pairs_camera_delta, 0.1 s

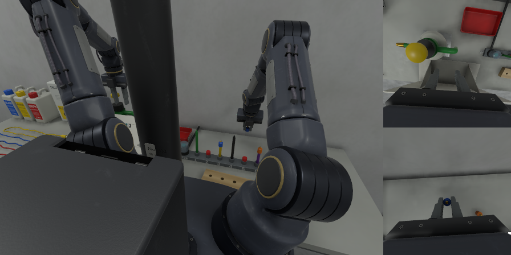R 278 2 948, 14 57 81, 96 11 -24, 18. L -310 -117 844, 3 85 52, 96 11 -24, 39. Base. Camera 613, -3 -85 -52

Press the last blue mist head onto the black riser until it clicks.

R: position x=-26 y=-8 z=-47 rotation rx=-0.2 ry=+0.0 rz=+0.0 grip=-18 | L: position x=+0 y=+0 z=+0 rotation rx=+0.1 ry=+0.0 rz=+0.0 | base forward=+0 left=+0 turn_left=+0.0
